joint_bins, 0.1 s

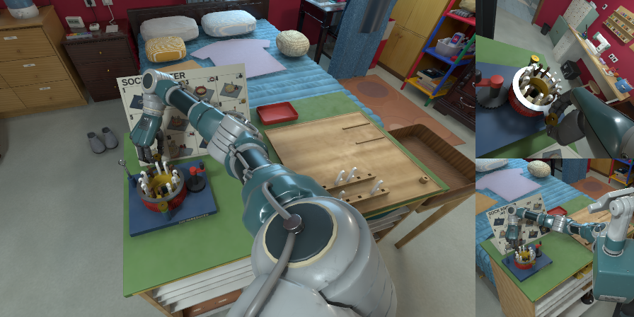R joints 54 42 -28 43 83 -104 -104, 568 -379 99, 1 1 -100, -9 100 1, 18, tips 14 29 124, 24 63 125, 6 61 124, -10 40 58, -21 41 52. Torso joints 707. Base. Head -60 48. Camera 95 -73 647, 33 -58 -74, -87 -50 0

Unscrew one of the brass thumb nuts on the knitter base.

128 128 128 128 128 128 128 9 129 129 128 128 128 128 128 128 128 128 128 128 128 129 127 128 128 128 128 128 128
